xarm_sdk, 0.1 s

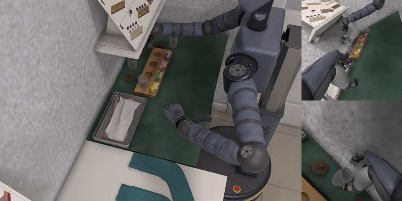R 665 -95 99, 17 5 -98, 94 28 18, 63, tips 15 7 124, 24 85 126, 6 86 125, -10 41 66, -21 39 60. L 299 269 157, 21 -27 -94, -57 74 -35, 40, tips 15 -19 124, 21 -74 125, 4 -74 126, -13 -75 122, -28 -77 110. Base. Camera 67 1087 1372, 24 -57 -79, -94 -33 -5
right.set_servo_cartesian([664.6, -95.3, 98.5, 169.8, 0.0, 106.7])
right.set_gripper_position(559)
right.move_thumb(14.7, 7.5, 124.5)
right.move_index(24.0, 85.5, 125.6)
right.move_middle(6.2, 85.7, 125.5)
right.move_ring(-10.0, 40.7, 65.5)
right.move_little(-21.0, 38.8, 59.6)
left.set_servo_cartesian([299.3, 269.4, 156.8, -159.8, 0.0, -142.4])
left.set_gripper_position(355)
left.move_thumb(14.7, -19.2, 124.4)
left.move_index(21.0, -74.3, 125.1)
left.move_middle(3.6, -74.4, 125.5)
left.move_ring(-12.6, -75.1, 121.7)
left.move_little(-27.5, -76.7, 109.5)
base.move(0.0, 0.0, 0.0)

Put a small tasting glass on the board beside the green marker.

right.set_servo_cartesian([664.3, -94.3, 89.4, 169.8, 0.0, 106.7])
right.set_gripper_position(561)
right.move_thumb(14.8, 7.1, 124.5)
right.move_index(23.9, 85.7, 125.6)
right.move_middle(6.1, 86.3, 125.5)
right.move_ring(-10.0, 40.7, 65.6)
right.move_little(-20.6, 38.9, 59.7)
left.set_gripper_position(354)
left.move_thumb(14.8, -19.8, 124.4)
left.move_middle(3.6, -74.5, 125.5)
left.move_little(-27.4, -76.4, 109.5)
